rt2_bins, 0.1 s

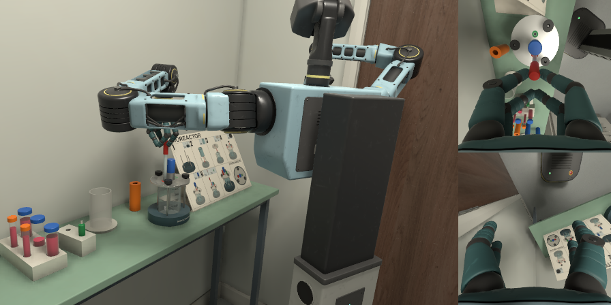R 366 -301 411, 0 0 -100, 0 100 0, 112, tips 19 -66 131, 19 66 131, -19 66 131, -19 -66 131. L 426 288 284, 0 0 -100, -89 -45 0, 10, tips 19 13 130, 19 -14 131, -19 -5 127, -19 6 127. Base. Camera -627 680 546, 82 -51 -24, -51 -86 8

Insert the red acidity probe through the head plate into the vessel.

0 128 128 128 128 128 128 0 128 128 128 128 128 128 128 128 128 128 128 128 128 128 126 128 128 128 255 128 128 128 128 128 128 128 128 128 128 128 128 128 128 128
